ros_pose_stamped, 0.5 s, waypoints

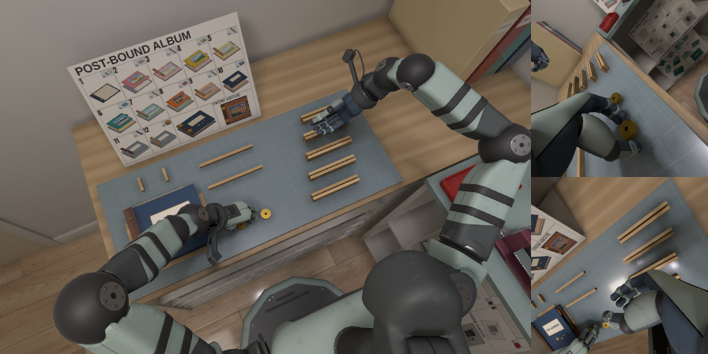R 508 -173 188, -1 96 -28, 16 -28 -95, 17, tips 13 24 104, 17 54 105, 3 54 105, -11 55 102. L 388 79 34, -1 1 -100, -11 99 1, 38, tips 13 -14 105, 19 -64 105, 5 -64 105, -8 -34 55. Base. Camera 154 119 952, 33 -15 -93, -40 -92 1
right_pose: {position: {x: 0.5077, y: -0.1734, z: 0.1877}, orientation: {x: -0.797, y: -0.068, z: -0.042, w: 0.598}}
right_gripper: {position: 0.0174}
right_thumb: {thumb_x: 0.0128, thumb_y: 0.0240, thumb_z: 0.1041}
right_index: {index_x: 0.0174, index_y: 0.0540, index_z: 0.1055}
right_middle: {middle_x: 0.0032, middle_y: 0.0541, middle_z: 0.1054}
right_ring: {ring_x: -0.0107, ring_y: 0.0549, ring_z: 0.1017}
left_pose: {position: {x: 0.3884, y: 0.0788, z: 0.0335}, orientation: {x: 0.055, y: -0.998, z: -0.003, w: 0.002}}
left_gripper: {position: 0.0378}
left_thumb: {thumb_x: 0.0127, thumb_y: -0.0137, thumb_z: 0.1048}
left_index: {index_x: 0.0195, index_y: -0.0641, index_z: 0.1053}
left_middle: {middle_x: 0.0049, middle_y: -0.0643, middle_z: 0.1054}
left_ring: {ring_x: -0.0083, ring_y: -0.0337, ring_z: 0.0550}
base: {forward: 0.0000, left: 0.0000, turn_left: 0.000}

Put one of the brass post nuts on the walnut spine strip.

right_pose: {position: {x: 0.5077, y: -0.1730, z: 0.1878}, orientation: {x: -0.797, y: -0.068, z: -0.042, w: 0.598}}
right_thumb: {thumb_x: 0.0130, thumb_y: 0.0241, thumb_z: 0.1042}
right_index: {index_x: 0.0181, index_y: 0.0548, index_z: 0.1052}
right_middle: {middle_x: 0.0032, middle_y: 0.0537, middle_z: 0.1054}
right_ring: {ring_x: -0.0104, ring_y: 0.0553, ring_z: 0.1026}
left_pose: {position: {x: 0.3884, y: 0.0786, z: 0.0313}, orientation: {x: 0.048, y: -0.999, z: -0.001, w: 0.005}}
left_gripper: {position: 0.0261}
left_thumb: {thumb_x: 0.0127, thumb_y: -0.0217, thumb_z: 0.1048}
left_index: {index_x: 0.0195, index_y: -0.0571, index_z: 0.1053}
left_middle: {middle_x: 0.0049, middle_y: -0.0573, middle_z: 0.1054}
left_ring: {ring_x: -0.0083, ring_y: -0.0338, ring_z: 0.0548}
base: {forward: 0.0005, left: -0.0007, turn_left: 0.000}
